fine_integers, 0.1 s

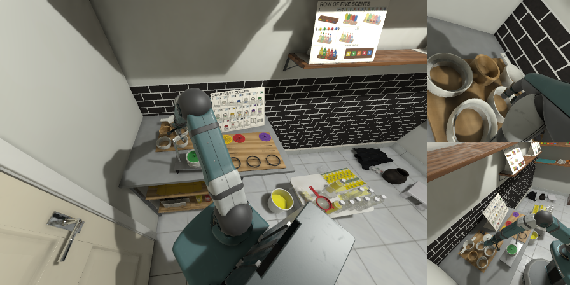R 675 -132 903, -2 -5 -100, 99 -15 -1, 71, tips 15 -12 123, 15 105 123, 6 43 74. Base. Head -39 49. Camera 1 123 1598, 51 -42 -75, -63 -77 0
67470,-13188,90337,23630,20257,-792,7129,1509,-1187,12312,1495,10543,12333,643,4340,7381,0,0,0,-6877,8493

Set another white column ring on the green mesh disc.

68059,-13136,88527,23539,20196,-681,7147,1513,-1192,12311,1502,10561,12328,644,4345,7364,-5,0,-1,-6873,8494
